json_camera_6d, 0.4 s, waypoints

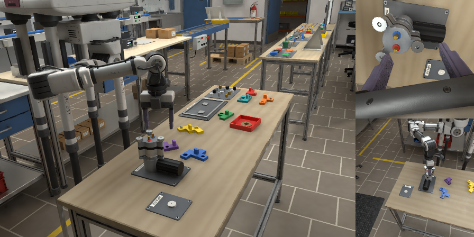R -66 23 1087, 3 92 38, 99 2 -12, 76. Base. Camera 628, -4 -92 -39
{"arm": {"position": [-0.066, 0.023, 1.087], "rotation": [0.119, -0.382, 0.916, 0.992, 0.017, -0.122], "gripper": 0.076}, "base": [0.000, 0.000, 0.000]}

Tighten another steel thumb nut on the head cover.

{"arm": {"position": [-0.095, -0.038, 1.120], "rotation": [0.119, -0.382, 0.916, 0.992, 0.017, -0.122], "gripper": 0.110}, "base": [0.000, 0.000, 0.000]}
